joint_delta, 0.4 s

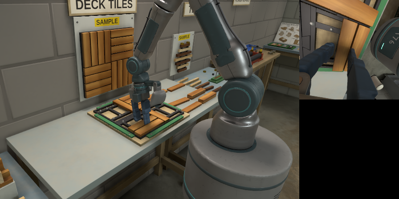R joints -9 28 128 4 37 -84, 385 64 52, -24 0 -97, -97 0 24, 41. Torso joints 196. Base. Camera -194 740 582, 58 -69 -43, -75 -66 5

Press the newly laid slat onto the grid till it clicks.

R494475540481382521500 B500500500
